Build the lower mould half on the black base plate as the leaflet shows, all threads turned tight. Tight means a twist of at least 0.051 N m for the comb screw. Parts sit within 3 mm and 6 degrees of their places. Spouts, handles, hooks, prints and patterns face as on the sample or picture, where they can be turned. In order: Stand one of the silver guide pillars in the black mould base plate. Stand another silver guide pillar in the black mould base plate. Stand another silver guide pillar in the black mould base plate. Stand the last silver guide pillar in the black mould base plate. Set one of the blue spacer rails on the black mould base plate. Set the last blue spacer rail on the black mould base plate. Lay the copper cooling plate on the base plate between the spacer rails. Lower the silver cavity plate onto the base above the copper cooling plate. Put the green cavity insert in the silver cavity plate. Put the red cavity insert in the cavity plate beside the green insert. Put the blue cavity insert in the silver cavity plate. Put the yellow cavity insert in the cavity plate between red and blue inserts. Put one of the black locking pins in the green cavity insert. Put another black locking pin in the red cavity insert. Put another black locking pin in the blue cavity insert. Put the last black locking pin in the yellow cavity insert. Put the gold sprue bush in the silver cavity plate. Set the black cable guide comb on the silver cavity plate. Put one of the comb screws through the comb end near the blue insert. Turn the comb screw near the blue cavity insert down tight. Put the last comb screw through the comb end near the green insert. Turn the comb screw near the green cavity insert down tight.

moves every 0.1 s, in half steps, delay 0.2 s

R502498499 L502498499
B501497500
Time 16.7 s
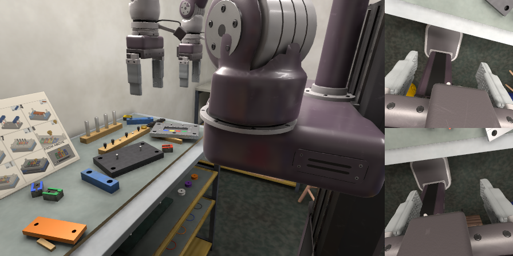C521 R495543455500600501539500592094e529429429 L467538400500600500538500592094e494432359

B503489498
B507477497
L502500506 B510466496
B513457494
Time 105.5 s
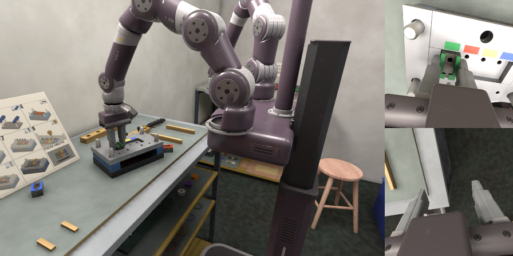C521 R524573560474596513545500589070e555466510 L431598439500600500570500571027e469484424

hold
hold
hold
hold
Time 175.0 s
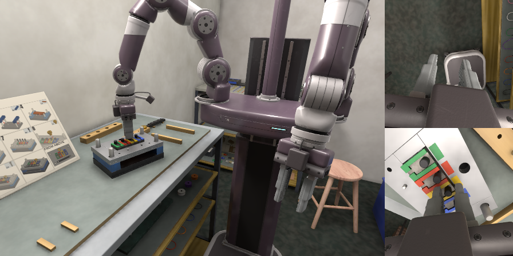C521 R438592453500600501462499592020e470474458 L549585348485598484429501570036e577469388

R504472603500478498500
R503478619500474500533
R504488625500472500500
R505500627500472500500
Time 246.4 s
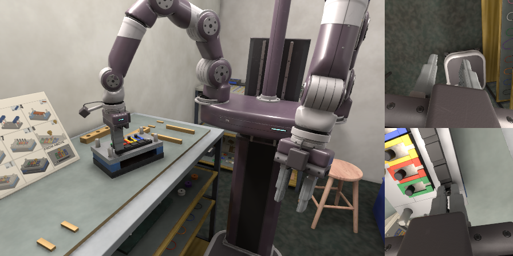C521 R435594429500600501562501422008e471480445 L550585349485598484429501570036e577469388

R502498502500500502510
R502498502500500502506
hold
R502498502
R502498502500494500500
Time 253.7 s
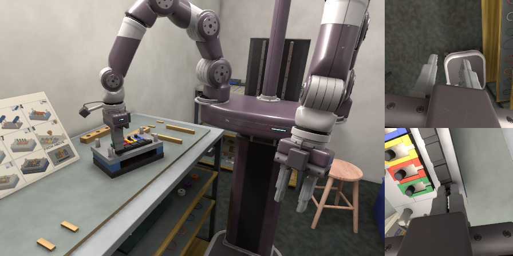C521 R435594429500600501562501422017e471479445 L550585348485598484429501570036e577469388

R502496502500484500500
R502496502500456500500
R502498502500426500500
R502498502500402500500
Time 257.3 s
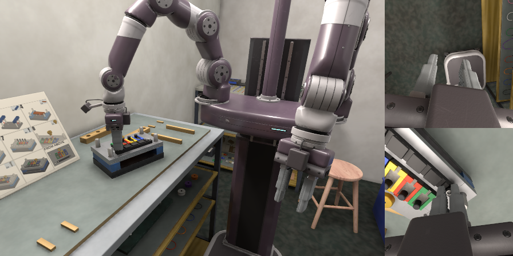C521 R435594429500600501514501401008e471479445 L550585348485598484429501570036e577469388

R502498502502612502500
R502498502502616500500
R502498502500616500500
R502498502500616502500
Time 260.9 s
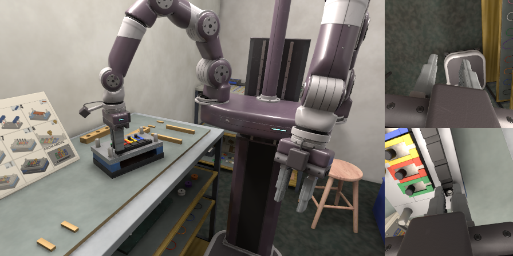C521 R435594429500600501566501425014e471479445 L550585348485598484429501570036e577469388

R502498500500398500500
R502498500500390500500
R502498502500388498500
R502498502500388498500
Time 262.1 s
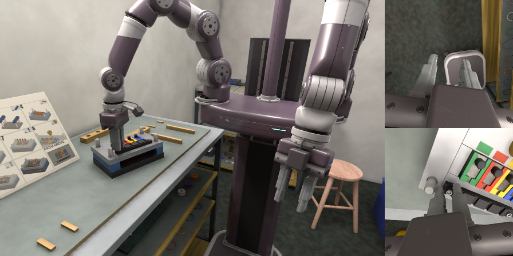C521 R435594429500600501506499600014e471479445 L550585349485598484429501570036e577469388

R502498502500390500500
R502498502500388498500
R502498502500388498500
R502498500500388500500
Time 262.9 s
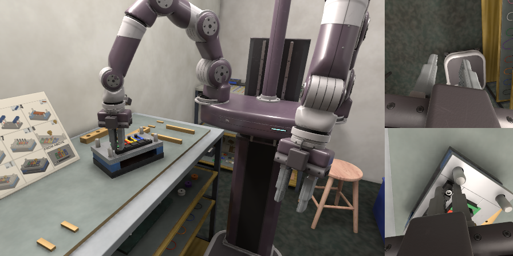C521 R435594429500600501400500493014e471479445 L550585348485598484429501570036e577469388

R502498502498388500500
R502498502500390500500
R502498502500392500500
R502500500500406498500
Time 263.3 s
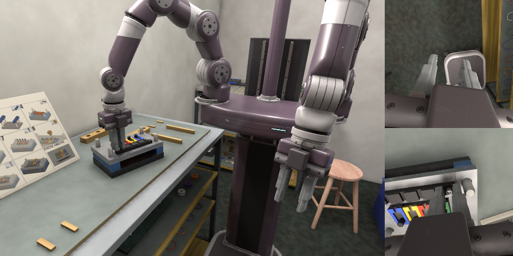C521 R435594429500600501439500421014e471479445 L550585349485598484429501570036e577469388

R502502500500430498500
R502502502500460500500
hold
hold
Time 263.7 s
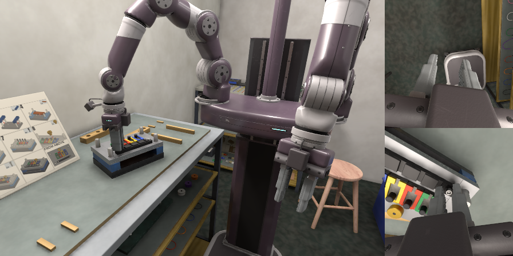C521 R435594429500600501497501400014e471479444 L550585348485598484429501570036e577469388

hold
R502500502500502500486
hold
hold
hold
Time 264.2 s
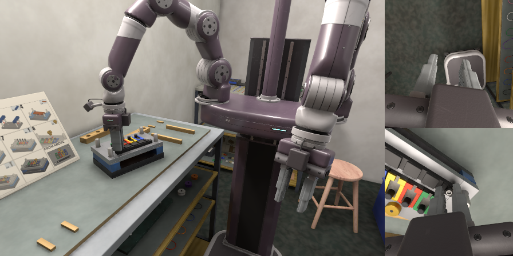C521 R435594429500600501499501400009e471479444 L550585348485598484429501570036e577469388

hold
hold
R500500502500522500500
R500500502500548500500
R500500502500576502500
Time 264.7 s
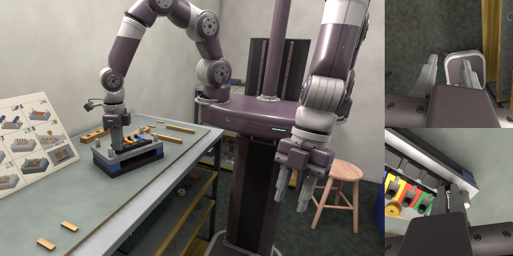C521 R435594429500600501497501400007e471479444 L550585348485598484429501570036e577469388

R500500502500596502500
R500500502500604502500
R500500502500606502500
R500500502500606502500
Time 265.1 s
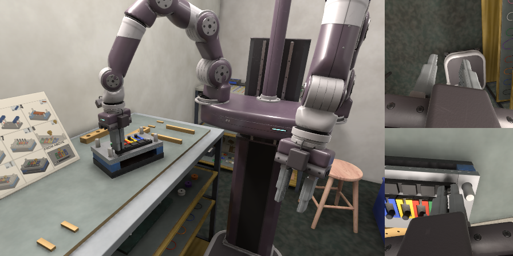C521 R435594429500600501441501420007e471479445 L550585348485598484429501570036e577469388

R500500502500606502500
R500500502500606502500
R500500502500606502500
R500500502500606502500
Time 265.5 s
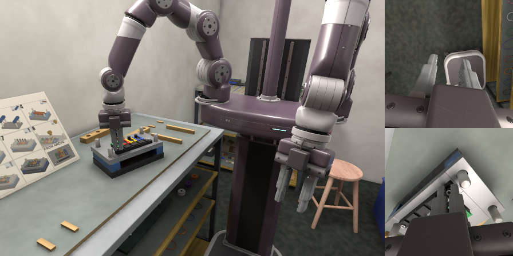C521 R435594429500600501401500487007e471479445 L550585348485598484429501570036e577469388

R500500502500604502500
R500500502500604502500
R500500502500606502500
R500500502500606502500
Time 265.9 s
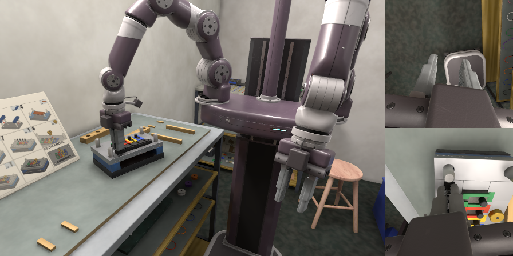C521 R435594429500600501421499562007e471479445 L550585348485598484429501570036e577469388

R500500502500606502500
R500500502500606502500
R500500502500604502500
R502500502500604500500
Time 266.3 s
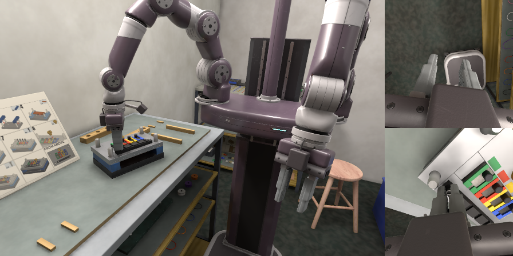C521 R435594429499600501490499600007e471479445 L550585348485598484429501570036e577469388

R502500502500602500500
R502500502500584502500
R502500502500562502500
R502500502500554500500
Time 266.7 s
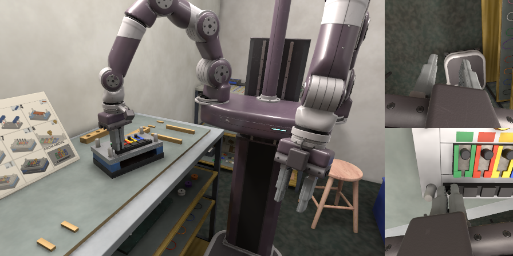C521 R435594429500600501562499579007e471479445 L550585349485598484429501570036e577469388

R502500502500552500500
R502500502500552502500
R502500500500552502500
R502500500500552500500
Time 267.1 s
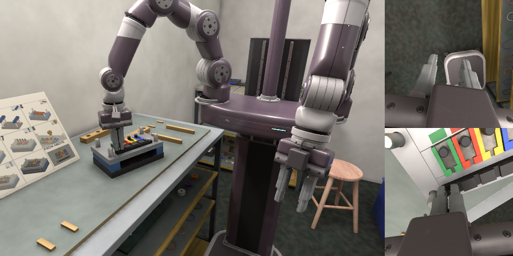C521 R435594429500600501589500546007e471479445 L550585348485598484429501570036e577469388

R500500502500552500500
R500500502500552502500
R500500502500550502500
R502498502500490500500
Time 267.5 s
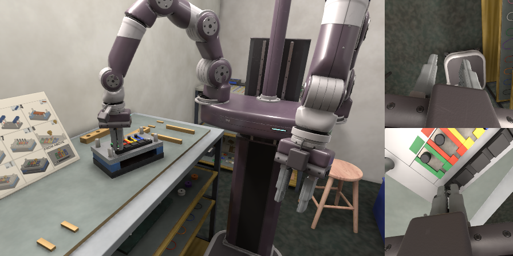C521 R435594429500600501600500508007e471479445 L550585348485598484429501570036e577469388

hold
hold
hold
hold
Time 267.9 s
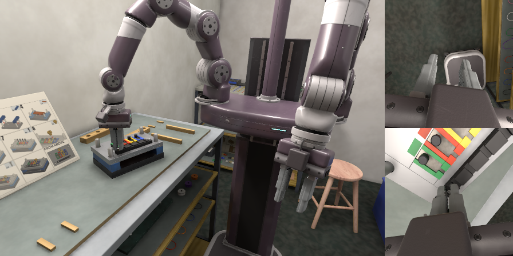C521 R435594429500600501600500508007e471479445 L549585348485598484429501570036e577469388

R502500502500522500500
R502500502500542500500
R502500500500532500500
hold
R500500502
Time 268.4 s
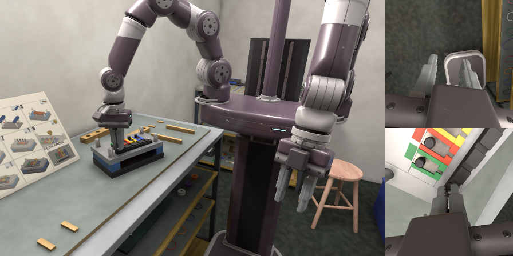C521 R435594429500600501600500493008e471479445 L550585348485598484429501570036e577469388

hold
R500500502500504500500
R500500502500514502500
R500500500500524502500
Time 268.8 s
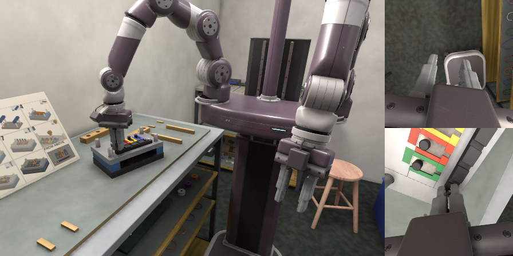C521 R435594429500600501599500488008e471479445 L550585348485598484429501570036e577469388

R500500500500518500500
hold
hold
R502498502
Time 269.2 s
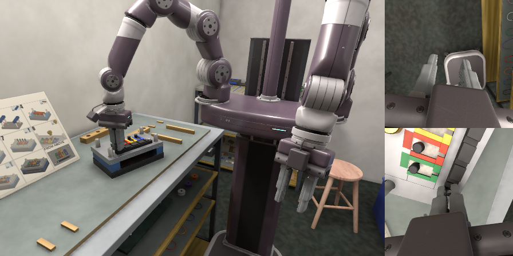C521 R435594429501600501597500476008e471480445 L550585348485598484429501570036e577469388

hold
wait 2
R500498502500500500510
R500498502500500500506
hold
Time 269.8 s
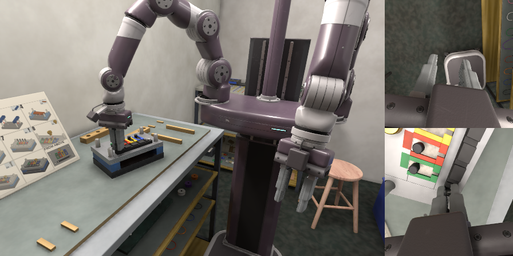C521 R435594429500600501597500476008e471479445 L550585348485598484429501570036e577469388

hold
hold
hold
R502484502
R502470502
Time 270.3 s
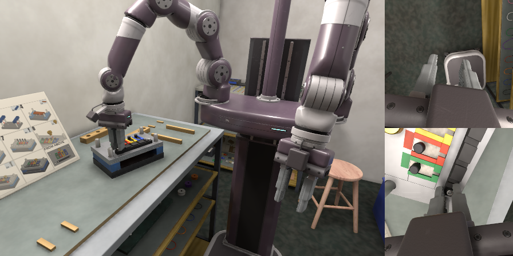C521 R435594429500600501597500476014e471480445 L550585348485598484429501570036e577469388

R502456502
R504450501
R504456501
R502468500
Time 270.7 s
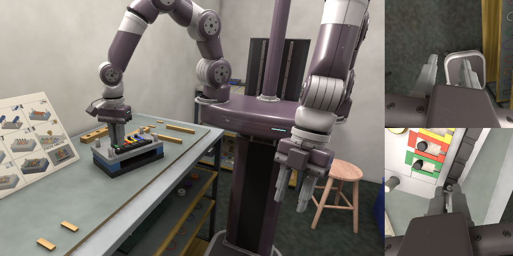C521 R435589429500600501597500476014e474476446 L549585348485598484429501570036e577469388

R500482500
hold
hold
hold
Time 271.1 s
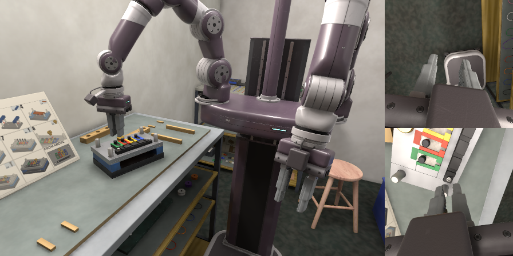C521 R435582429500600501597500476014e477472448 L550585348485598484429501570036e577469388

B499500500
B493500500
B482500500
B469500501
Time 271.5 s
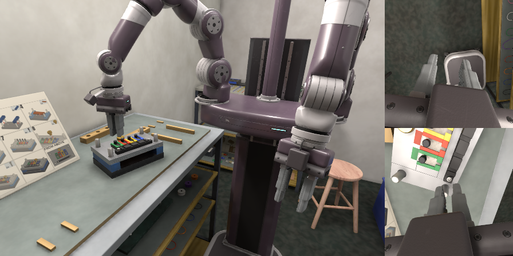C521 R435582429500600501597500476014e477473448 L550585349485598484429501570036e577469388

B457501501
B447501501
B441501501
B438501501
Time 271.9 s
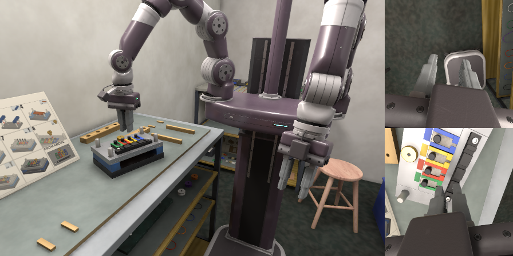C521 R442582443500600501597500476014e483472459 L557585362485598484428501570036e583468399

B438501500
B441501500
B447501501
B455500501
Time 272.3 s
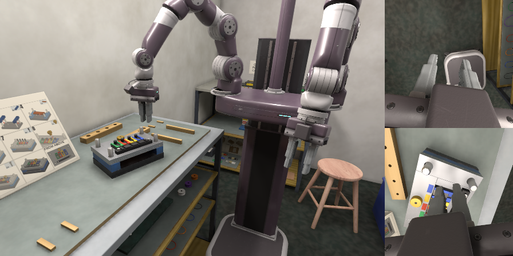C521 R455582467500600501597500476014e495473482 L569584387485598484428501570036e595469423

B465500501
B477500500
B490500500
hold
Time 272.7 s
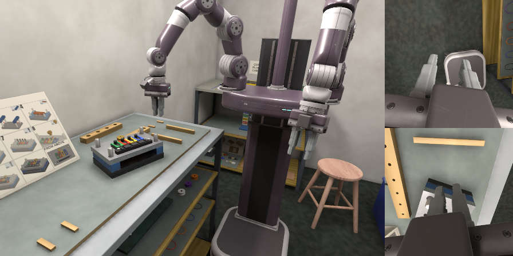C521 R463581483500600501597500477014e504473500 L578584404485598484428501570036e604469441

hold
hold
hold
hold
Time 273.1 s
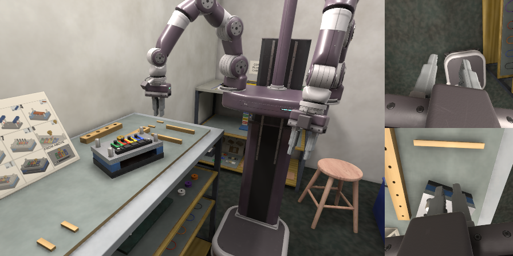C521 R463582483501600501597500477014e505473503 L578585403486598484428501570036e605469443

R502496500502486500506
R500496490504470499500
R497492482506452501500
R496490478508438501500
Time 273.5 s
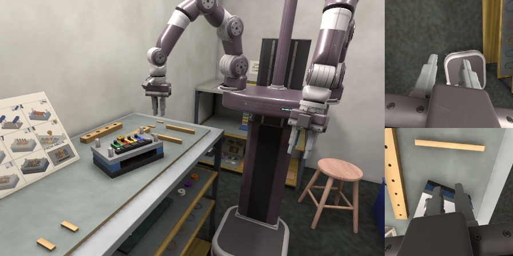C521 R463581483501600502599500484020e505473502 L578584404485598484428501570036e605469443

R496490476508430501500
R496492478509428503500
R494492477507428505500
R494494475507428505500
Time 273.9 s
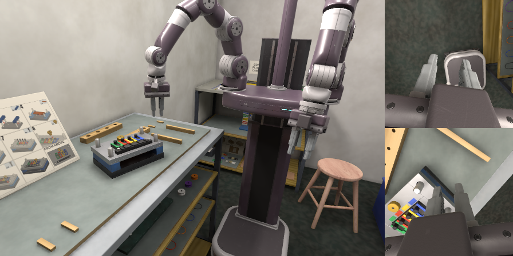C521 R462580478497600508595500531020e505473498 L578585404485598484428501570036e605469443

R494496475507428507500
R493496473505428507500
R493496473503428508500
R491498473504428510500
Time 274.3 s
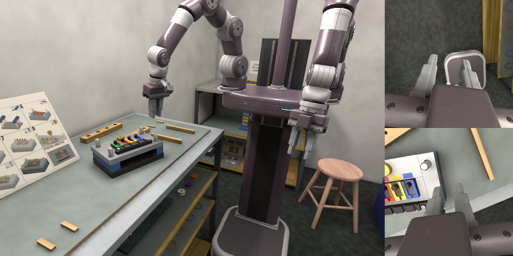C521 R460579472488599510564500577020e507473495 L578585404485598484428501570036e605469443

R493498473502428510500
R493498471499430508500
R495498470499428508500
R494502468500428510500
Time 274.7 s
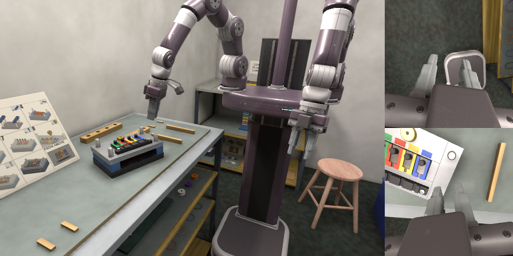C521 R458579466477597503514500599020e509473493 L578585404485598484428501570036e605469443

R494506468498428511500
R496510468495428509500
R498514468493430507500
R499518470493432507500
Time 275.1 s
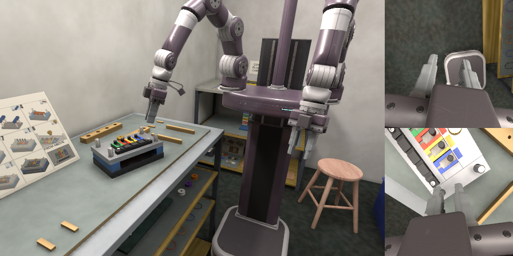C521 R456580458473595488460500592020e509473493 L578585404485598484428501570036e605469443

R499520470493432505500
R501522469491432506500e490546512 Le500500498
R502518475491444506500
R505512483492460503500
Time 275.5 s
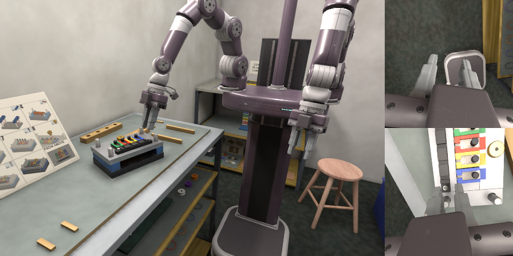C521 R455585452479594472420500560020e505476493 L578585404485598484428501570036e605469443

R505506491496478501500
hold
R502498500
hold
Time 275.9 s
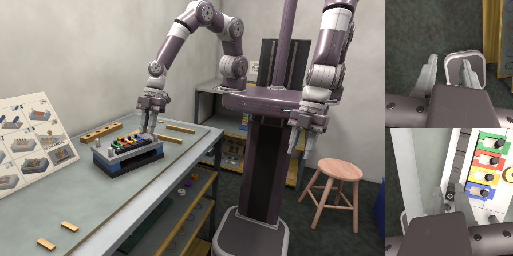C521 R455588449485592464407500538020e504483495 L578585404485598484428501570036e605469443

R502498502500500500495
R505508503
R505522503500502500500
R505524503
R505520503
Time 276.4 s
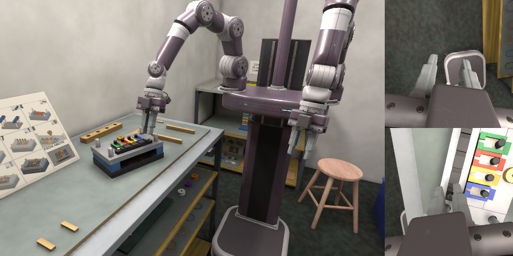C521 R456589449485592464407500538015e503484495 L578585404485598484428501570036e605469443

R502510502498500502500
hold
hold
hold
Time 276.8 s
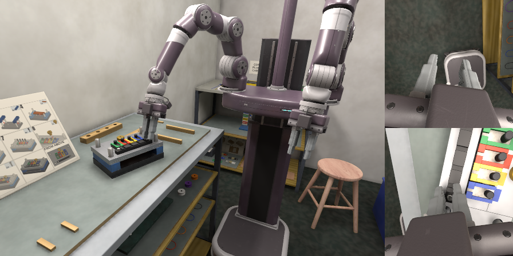C521 R456593449484592464408500538015e503487494 L578585404485598484428501570036e605469443

R502498502500500500485
hold
hold
hold
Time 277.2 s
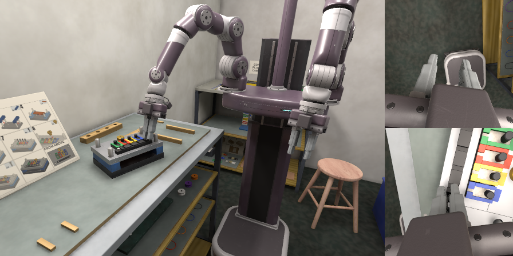C521 R456593449484592464408499539008e503487494 L578585404485598484428501570036e605469443

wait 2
R500498502500512500500
R498498502500524500500
R498498502500528500500
R498498502500530500500
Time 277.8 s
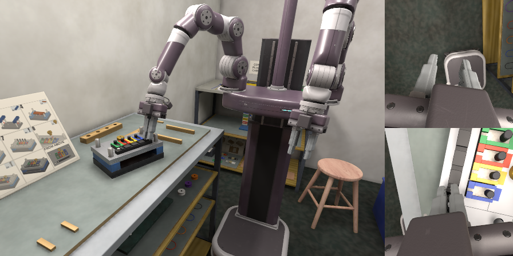C521 R456593449483592464409500542008e503487494 L578585404485598484428501570036e605469443

R496498503500530500500
R496498503500530500500
R496498503500530500500
R496498503498530500500
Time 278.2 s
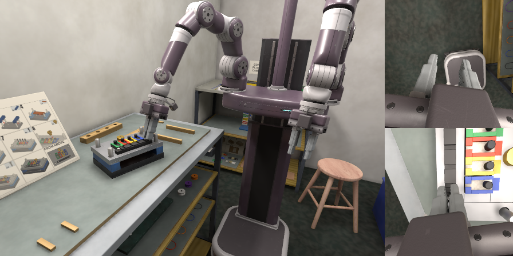C521 R456593449475592469421499561007e503484491 L578585404485598484428501570036e605469443

R496498503498524500500
R496498503500516500500
R500498502500498500500
hold
